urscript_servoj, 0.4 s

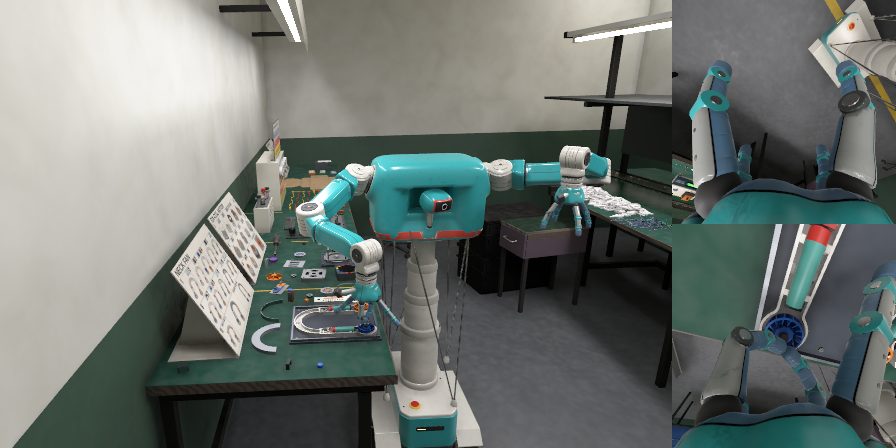R joints 64 48 -62 75 -103 85 65, 545 -288 847, 0 0 -100, -89 45 0, 0, tips 0 -6 111, 96 0 109, 0 7 112, -95 0 110. L joints 65 81 -39 114 -78 106 -40, 394 359 1071, 0 0 -100, 0 -100 0, 126, tips 0 73 123, 73 0 123, 0 -73 123, -73 0 123. Torso joints 438. Base. Camera 1736 -408 1516, -95 3 -30, 4 100 -2
servoj([1.1144, 0.8319, -1.0844, 1.3148, -1.7949, 1.4837, 1.1347]) # right
rq_move(255) # right
set_thumb([0.000, -0.006, 0.111]) # right
set_index([0.096, 0.000, 0.109]) # right
set_middle([0.000, 0.007, 0.112]) # right
set_ring([-0.095, 0.000, 0.110]) # right
servoj([1.1296, 1.4081, -0.6780, 1.9827, -1.3582, 1.8576, -0.6957]) # left
rq_move(0) # left
set_thumb([0.000, 0.073, 0.123]) # left
set_index([0.073, 0.000, 0.123]) # left
set_middle([0.000, -0.073, 0.123]) # left
set_ring([-0.073, 0.000, 0.123]) # left
set_torso([0.438])
set_base([0.000, 0.000, 0.0000])

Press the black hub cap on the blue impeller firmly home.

servoj([1.1034, 0.8196, -1.0915, 1.2971, -1.8049, 1.4648, 1.1277]) # right
set_thumb([0.000, -0.002, 0.109]) # right
set_index([0.091, 0.000, 0.113]) # right
set_middle([0.000, 0.001, 0.109]) # right
set_ring([-0.091, 0.000, 0.113]) # right
set_base([0.000, 0.000, -0.0003])
